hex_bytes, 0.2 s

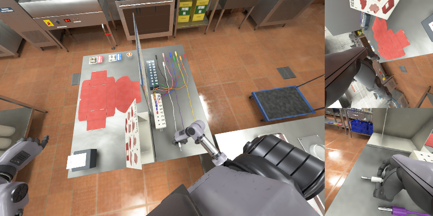R 125 845 40, 4 90 -43, -100 6 2, 8, tips 15 30 108, 22 63 109, 5 43 74, -11 40 66, -27 38 59. L -573 490 19, -77 49 40, -59 -33 -74, 71, tips 15 12 123, 26 -104 124, 5 -44 74, -11 -40 66, -27 -37 59. Base. Head -34 69. Camera 843, 0 93 36, 100 0 0

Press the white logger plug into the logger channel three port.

7ED802827800800800EAA80080080080080080080080080080080080080080080080080080080080080040F800800800800800800800800800800800800800800800800800800800800
